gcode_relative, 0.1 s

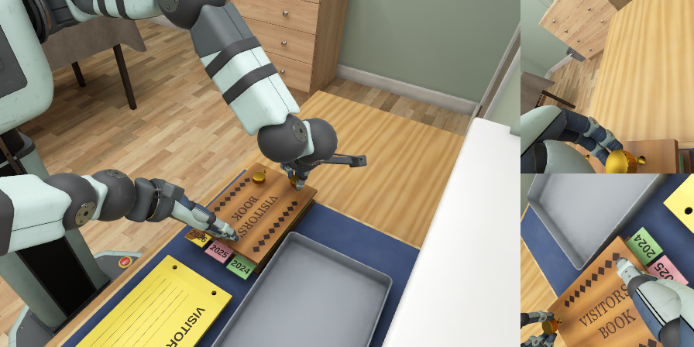R 436 178 145, 19 98 -3, 33 -9 -94, 25, tips 47 87 62, 22 121 81, 3 128 86, -15 121 82. L 492 328 88, -1 0 -100, 68 -73 -1, 20, tips 12 -23 104, 20 -56 105, 5 -55 105, -9 -37 47. Base. Camera 717 -154 595, -40 61 -68, 84 55 1

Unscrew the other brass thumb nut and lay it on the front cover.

T1 G91 G1 X0.0 Y0.0 Z0.0 A0.0 B0.0 C0.0 S27.6
T2 G91 G1 X-2.3 Y-6.2 Z-0.6 A-0.1 B0.0 C-11.5 S5.1
T2 M100 (thumb) 0.0 -2.0 -1.0
T2 M100 (index) 0.0 1.2 0.3
